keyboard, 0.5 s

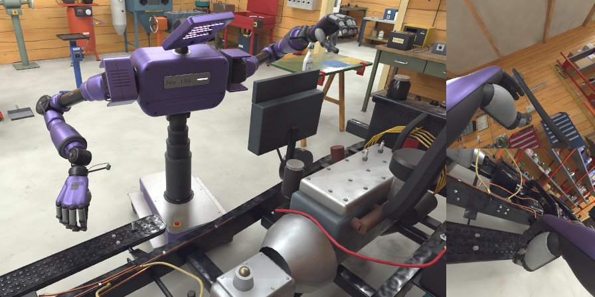R -634 1151 1289, -1 99 -12, 9 -12 -99, 9, tips 26 60 218, 37 94 220, 7 96 219, -22 90 213, -48 94 191. L 581 298 1699, 29 37 -88, -24 92 31, 66, tips 26 -36 218, 37 -128 220, 7 -127 219, -22 -129 213, -48 -132 191. Camera 1677, 2 47 88, 100 -5 0

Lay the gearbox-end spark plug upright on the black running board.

R> d83 f28 s21 i2 q6 x9
